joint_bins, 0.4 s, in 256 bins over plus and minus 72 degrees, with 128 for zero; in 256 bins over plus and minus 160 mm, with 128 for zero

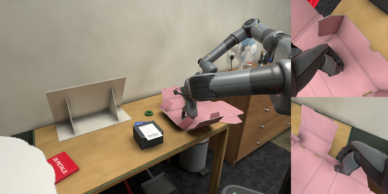R joints 94 86 -122 110 -112 36 -79, 494 -283 67, -3 38 -92, 76 -60 -27, 18, tips 16 29 123, 25 63 125, 6 63 124, -13 40 67. L joints 76 25 -91 96 77 -71 -135, 504 -81 25, 44 -41 -80, 59 -54 60, 0, tips 16 -37 123, 24 -49 123, 6 -45 121, -13 -51 121. Torso joints 615. Base. Camera 291 859 592, 41 -82 -41, -90 -43 -3

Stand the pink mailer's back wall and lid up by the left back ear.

128 128 128 128 128 128 128 12 128 132 128 127 122 128 128 123 128 128 128 128 128 128 128 128 128 128 128 1 128 128 128 128 128 128 128 128 128 128 128 128 128 128 128 128
